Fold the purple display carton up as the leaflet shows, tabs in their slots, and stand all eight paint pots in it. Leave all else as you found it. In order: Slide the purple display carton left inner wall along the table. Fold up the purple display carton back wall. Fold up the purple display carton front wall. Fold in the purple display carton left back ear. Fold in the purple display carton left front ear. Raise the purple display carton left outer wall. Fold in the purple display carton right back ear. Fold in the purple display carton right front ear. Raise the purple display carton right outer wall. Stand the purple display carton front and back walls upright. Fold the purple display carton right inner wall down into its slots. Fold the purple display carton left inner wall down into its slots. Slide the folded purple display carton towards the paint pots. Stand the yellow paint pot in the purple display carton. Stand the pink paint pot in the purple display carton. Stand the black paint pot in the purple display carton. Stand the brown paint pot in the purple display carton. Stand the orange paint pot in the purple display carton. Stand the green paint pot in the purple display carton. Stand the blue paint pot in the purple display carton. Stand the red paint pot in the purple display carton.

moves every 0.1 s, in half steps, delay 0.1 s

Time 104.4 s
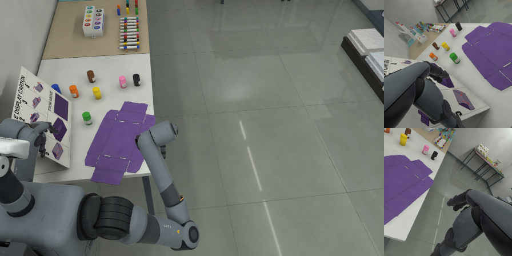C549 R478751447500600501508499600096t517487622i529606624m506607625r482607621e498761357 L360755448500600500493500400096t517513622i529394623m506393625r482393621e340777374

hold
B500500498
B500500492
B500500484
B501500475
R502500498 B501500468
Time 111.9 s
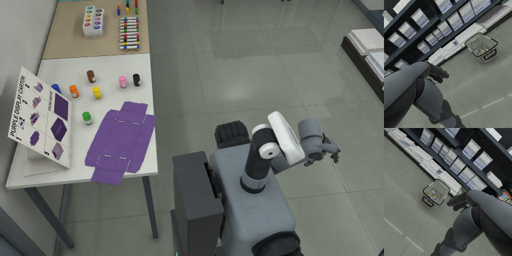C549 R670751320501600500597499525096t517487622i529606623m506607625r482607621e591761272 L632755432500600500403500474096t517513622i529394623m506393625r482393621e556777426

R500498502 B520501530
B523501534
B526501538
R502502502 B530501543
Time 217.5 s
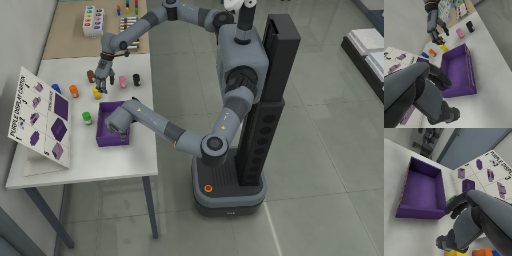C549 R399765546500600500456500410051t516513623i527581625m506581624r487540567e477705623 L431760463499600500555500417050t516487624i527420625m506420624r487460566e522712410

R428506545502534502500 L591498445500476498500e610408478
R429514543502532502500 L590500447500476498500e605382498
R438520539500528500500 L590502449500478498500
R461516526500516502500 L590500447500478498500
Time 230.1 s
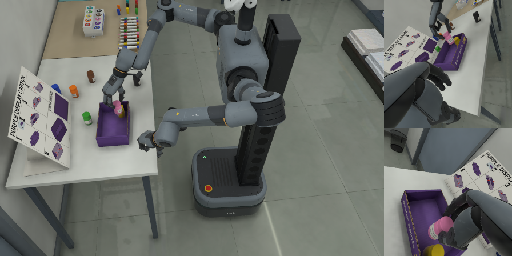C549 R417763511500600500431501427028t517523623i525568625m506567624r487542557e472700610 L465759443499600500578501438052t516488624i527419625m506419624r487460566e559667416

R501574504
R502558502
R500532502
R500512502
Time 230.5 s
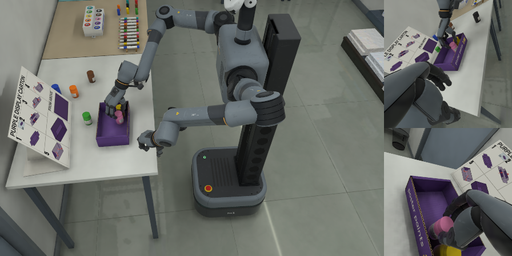C549 R417778511500600500432500427028t517523623i525568625m506567624r487542557e471708608 L465759444499600500578501438052t516488624i527419625m506419624r487460566e559667416

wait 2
R500502502t502512497i499493498m500495498
Rt501504499i500498499m500498499
R500500502t500499500i500501500m500501500
R500494502t500499500i500501500
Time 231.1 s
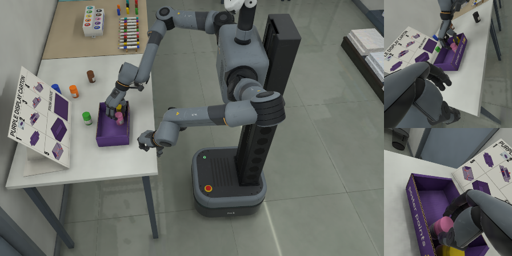C549 R417779511499600500432500427029t517522623i525569624m506567624r487542557e471709608 L465759444499600500578501438052t516488624i527419625m506419624r487460566e559667416

R500476500t500498500i500502500m500502500
R501456504t500498500i500502500m500503500
R507446532t500495500i501506500m500507500r500499501
R512448564500504500500t500491500i501510500m500511500r500499505e525462559
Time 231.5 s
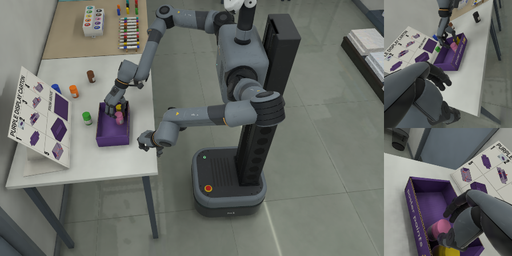C549 R416775512499600500432500427033t517520623i526571624m506569624r487542557e471706609 L465759444499600500578501438052t516488624i527419625m506419624r487460566e559667416

R515462588500506498500t500493500i501509500m500510500e534464574
R517480596500506498500t500496500r500499506e542470575
R518492601500508498500r500499505
R518496599500508498500
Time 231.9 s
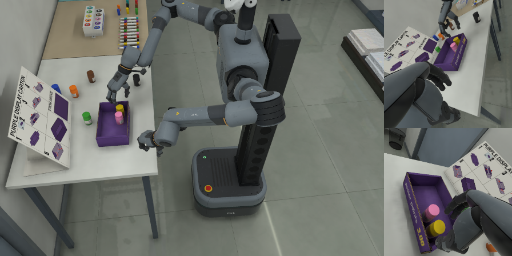C549 R419767528499600500429500429051t517513623i527580624m506581624r487541562e478699624 L465759444499600500578501438052t516488624i527419625m506419624r487460566e559667416

R518496601500506500500r500500502
R518500601500506500500r500500501
R518502601500508498500
R518502599500508498500e563474547
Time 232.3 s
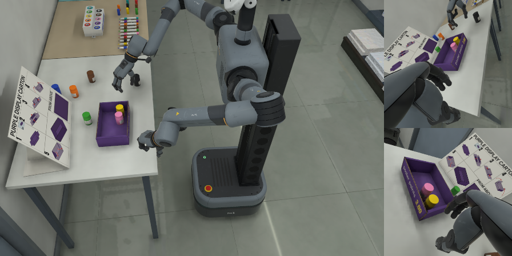C549 R423766550499600500426499433052t517512623i527581624m506581624r487540566e491696639 L465759444499600500578501438052t516488624i527419625m506419624r487460566e559668416

R518502599500506498500
R518506599500506500500
R519514597500506500500
R517518588500506498500
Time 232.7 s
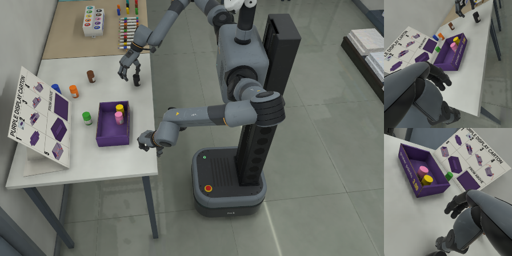C549 R427767571499600500422499437052t517512623i527581624m506581624r487540566e505691649 L465759444499600500578501438052t516488624i527419625m506419624r487460566e559667416

R510514554
R502506517
hold
R498500500
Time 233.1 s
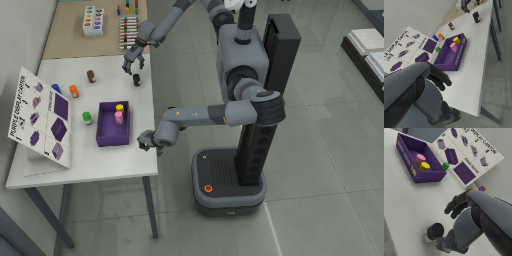C549 R429769583500600499421499439052t517512623i527581624m506581624r487540566e513690652 L465759444499600500578501438052t516488624i527419625m506419624r487460566e559667416

hold
R500502500t500503500i500497500m500498500
R500516500t500505500i500495500m500495500
R498534500t500505500
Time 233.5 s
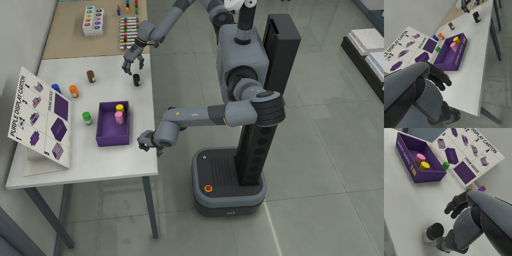C549 R429769583500600500421500439051t517513623i527580624m506581624r487540566e512690652 L465759444499600500578501438052t516488624i527419625m506419624r487460566e559667416

R498546500t500505500i500495500m500495500
R500546500t500504500i500495500m500496500
R500532502t500503500m500496500
R500514500t500503500i500496500m500496500
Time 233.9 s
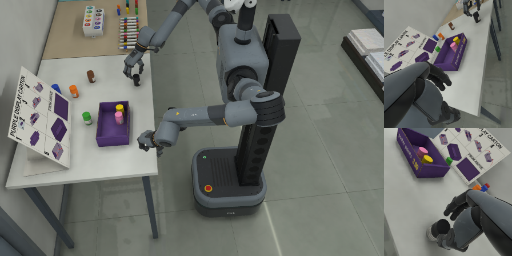C549 R428778583500600500421500439039t517518623i526574624m506575624r487540566e510694652 L465759444499600500578501438052t516488624i527419625m506419624r487460566e559667416

R500504500t500504500i500496500m500496500
Ri500496500m500496500
R500504500t500504500i500496500m500496500
R500504500t500499500i500501500m500496500
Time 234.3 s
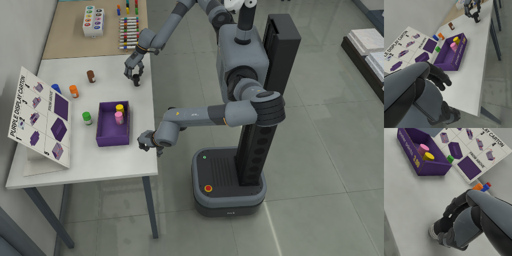C549 R428780583500600500421500439032t517521623i526570625m506570624r487540566e509695651 L465759444499600500578501438052t516488624i527419625m506419624r487460566e559667416

Rm500496500
Rt500504500i500498500m500499500
Rt501512498i500494499m500498499r500500498
Rr500500497
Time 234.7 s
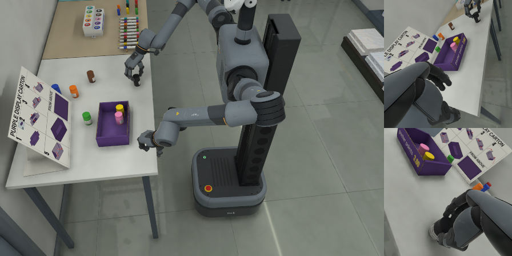C549 R428780583500600500421500439031t517520624i526570625m506567625r487540566e509695651 L465759444499600500578501438052t516488624i527419625m506419624r487460566e559667416

Rt501510498m500497499
Rt501511498i500494499m500496499r500500497
R500498500m500495498r500500497
R500490500t501513497i499492498m500494498
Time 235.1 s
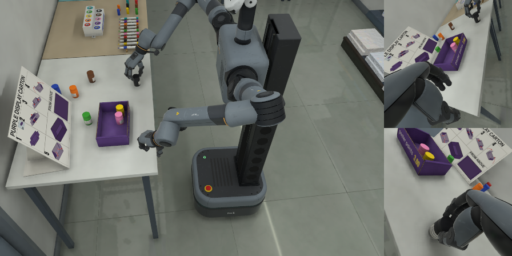C549 R428780583500600500421500439029t517523623i526569625m506568624r487540563e509695651 L465759444499600500578501438052t516488624i527419625m506419624r487460566e559667416

R500476500r500500497
R501444494
R503412486t502514497r500501497
R507402469500498500500t502516497i499492498m500493498e511462496
